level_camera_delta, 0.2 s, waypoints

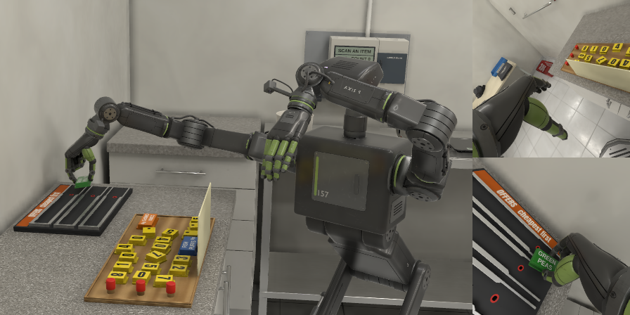R -448 615 1927, 14 99 0, -98 14 -11, 18, tips 15 24 124, 15 70 125, 6 45 62, -10 43 55, -22 42 50. L 112 433 1471, 0 100 0, 55 0 83, 96, tips 15 12 123, 21 -106 124, 4 -106 125, -13 -107 122, -28 -104 102. Base. Camera 671, 1 27 96, 100 -3 0

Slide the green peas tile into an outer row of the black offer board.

R482504514501521500485t501517496i502483496m500499501r500500500l500500500 L500500500 B500500500
